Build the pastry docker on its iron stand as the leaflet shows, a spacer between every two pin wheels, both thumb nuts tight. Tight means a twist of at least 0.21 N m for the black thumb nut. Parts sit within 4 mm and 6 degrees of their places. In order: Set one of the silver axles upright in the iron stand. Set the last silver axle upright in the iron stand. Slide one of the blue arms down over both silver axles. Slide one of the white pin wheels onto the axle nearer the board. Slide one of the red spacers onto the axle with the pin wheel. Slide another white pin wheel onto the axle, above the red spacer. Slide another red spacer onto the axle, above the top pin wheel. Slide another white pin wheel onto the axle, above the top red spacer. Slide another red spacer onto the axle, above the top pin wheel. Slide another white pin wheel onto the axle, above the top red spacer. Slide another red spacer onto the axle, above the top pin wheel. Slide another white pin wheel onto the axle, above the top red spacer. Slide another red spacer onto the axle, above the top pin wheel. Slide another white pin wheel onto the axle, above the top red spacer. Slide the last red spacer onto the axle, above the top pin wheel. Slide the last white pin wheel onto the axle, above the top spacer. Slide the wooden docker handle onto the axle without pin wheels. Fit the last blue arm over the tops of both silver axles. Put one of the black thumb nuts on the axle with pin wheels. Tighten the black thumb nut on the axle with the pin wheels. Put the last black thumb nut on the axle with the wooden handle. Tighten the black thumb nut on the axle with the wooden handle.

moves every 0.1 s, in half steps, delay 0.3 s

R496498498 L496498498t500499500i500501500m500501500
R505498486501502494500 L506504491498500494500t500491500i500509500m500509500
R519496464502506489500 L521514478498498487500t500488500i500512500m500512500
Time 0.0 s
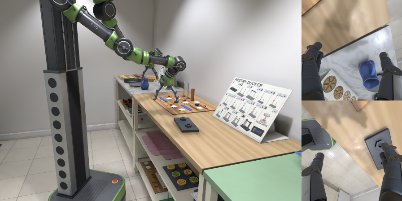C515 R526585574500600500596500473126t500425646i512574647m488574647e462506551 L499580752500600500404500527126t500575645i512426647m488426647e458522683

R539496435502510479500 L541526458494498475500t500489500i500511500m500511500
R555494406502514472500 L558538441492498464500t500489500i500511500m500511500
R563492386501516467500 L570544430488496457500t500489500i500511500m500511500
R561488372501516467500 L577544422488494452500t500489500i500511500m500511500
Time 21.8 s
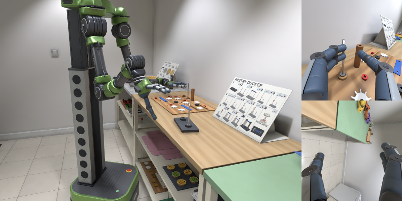C515 R511563467560545434531411467126t500425646i512574647m488574647e434569552 L574590703589499455455500411025t500522645i512480647m488479647e465568694

hold
hold
L513500493
L525500487501500502500
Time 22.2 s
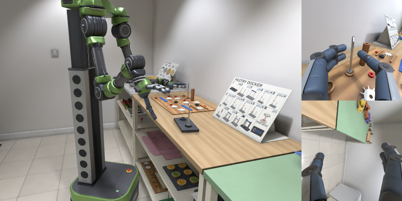C515 R511563467560545434531411467126t500425646i512574647m488574647e434569552 L574591706590499457457500410025t500522645i512480647m488479647e466567695

L533500481
L532498482
L528498485
L525498487
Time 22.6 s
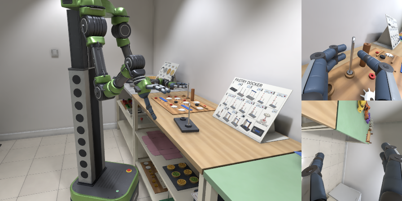C515 R511563467560545434531411467126t500425646i512574647m488574647e434569552 L578591704590500457457500410025t500522645i512480647m488479647e468567695

L516498491
hold
hold
hold
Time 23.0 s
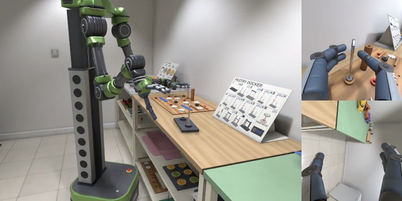C515 R511563467560545434531411467126t500425646i512574647m488574647e434569552 L582591703590500457457500410025t500522645i512480647m488479647e470566696

hold
Lt500495500i500506500m500505500
hold
Lt500495500i500506500m500505500
Lt500495500i500506500m500505500
Lt500495500i500506500m500505500
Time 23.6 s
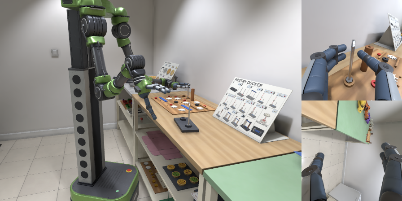C515 R511563467560545434531411467126t500425646i512574647m488574647e434569552 L582591702590500457457500410018t500518645i512483647m488483647e471566696

Lt500495500i500506500m500505500
Lt500495500i500506500m500506500
Lt500500499i500501499m500506500
Lt500501500i500501499m500503500
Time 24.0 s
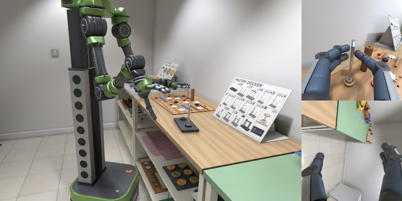C515 R511563467560545434531411467126t500425646i512574647m488574647e434569552 L582591702590500457457500410008t500513645i512489647m488488647e471566696

Lt500495498i500505498m500502498
Lt500490497i500507498m500504498
Lm500504498
Lt500492497i500507497
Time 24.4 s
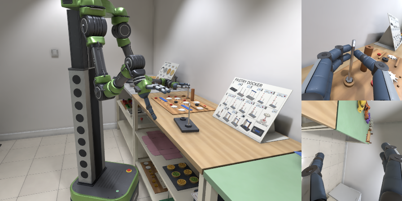C515 R511563467560545434531411467126t500425646i512574647m488574647e434569552 L582591702590500457457500410006t500514646i512491647m488491647e471566696

Li500508497m500505498
hold
hold
L500486500
L499474498
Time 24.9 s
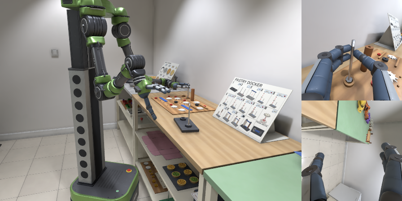C515 R511563467560545434531411467126t500425646i512574647m488574647e434569552 L582591702590500457457500410003t500511645i512491647m488491647e471566696

L499458498
L495448494
L491444467499502498500
L483450431
L476464394499504498500
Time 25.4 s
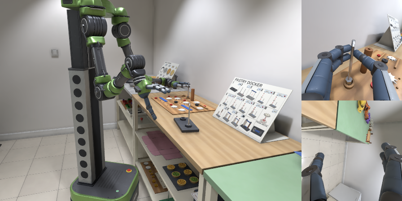C515 R511563467560545434531411467126t500425646i512574647m488574647e434569552 L582586702590501457457500410003t500511645i512491647m488490647e469566695

L468480370500506500500
L464488358
L463494352500506500500
L464496351499506498500
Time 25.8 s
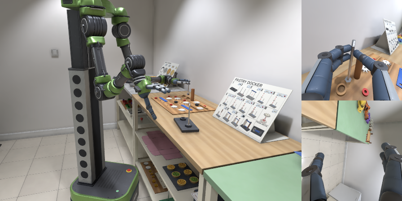C515 R511563467560545434531411467126t500425646i512574647m488574647e434569552 L579580689589500455455500411003t500511645i512491647m488490647e462569688

L464498351499508498500
L464498351
L463498352499508498500
L463498352
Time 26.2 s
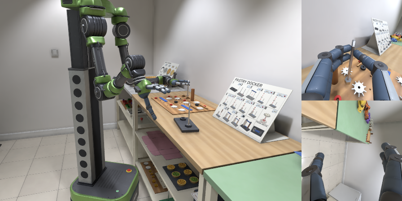C515 R511563467560545434531411467126t500425646i512574647m488574647e434569552 L575579668588501453453500412003t500511645i512491647m488490647e452572680

L464496354500508500500
L465498352
L465498352500508500500t500494498
L464498351
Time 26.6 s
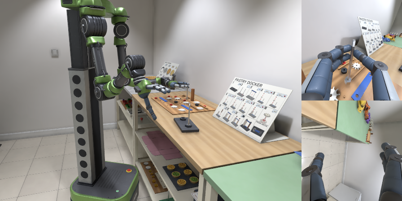C515 R511563467560545434531411467126t500425646i512574647m488574647e434569552 L569579641587500450450500413003t500511645i512491647m488490647e443572677

L464498351499508498500
L464498351
L464498351500508500500
L464498351
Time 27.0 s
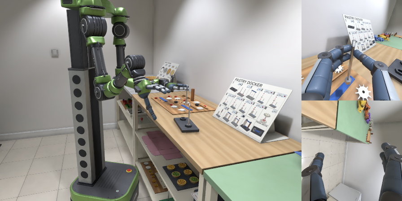C515 R511563467560545434531411467126t500425646i512574647m488574647e434569552 L564579621585500448448500415004t500512646i512492647m488490647e441572677

L464498351502508499500
L465498352
L465498352500508500500
L466498354500508500500
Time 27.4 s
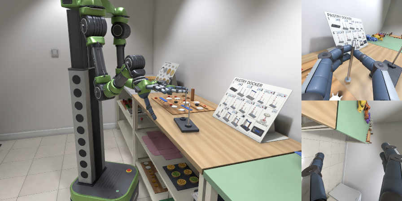C515 R511563467560545434531411467126t500425646i512574647m488574647e434569552 L558579594583500445445500417004t500512646i512492647m488490647e443572677

L468500363
L473506387500506500500
L479514416
L487514451
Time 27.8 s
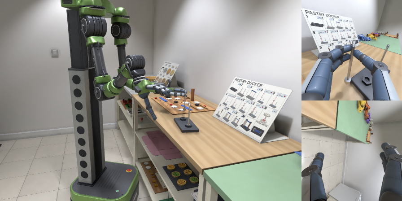C515 R511563467560545434531411467126t500425646i512574647m488574647e434569552 L554579574582500442442500418004t500512646i512492647m488490647e450572671

hold
hold
hold
hold
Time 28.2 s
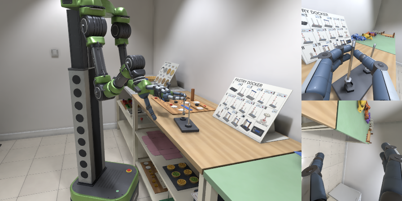C515 R511563467560545434531411467126t500425646i512574647m488574647e434569552 L551581560581500441441500419004t500512646i512492647m488490647e454571667

hold
hold
L501498504
hold
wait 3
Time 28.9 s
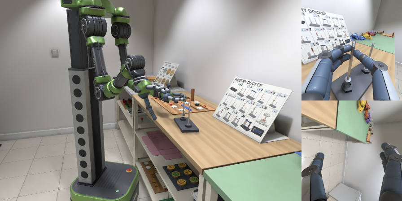C515 R511563467560545434531411467126t500425646i512574647m488574647e434569552 L551581560580500441441500420004t500512646i512492647m488490647e454571666

L498500501
L500506503498498501500
L500510503497496502500
L498514504496494505500
L498512504496494505500
L497514502496494505500
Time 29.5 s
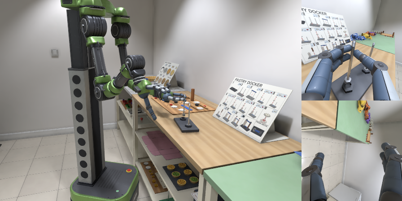C515 R511563467560545434531411467126t500425646i512574647m488574647e434569552 L551582560581500441441499419004t500512646i512492647m488490647e454571666

L498514501
L498514501
L498512501
L500512503
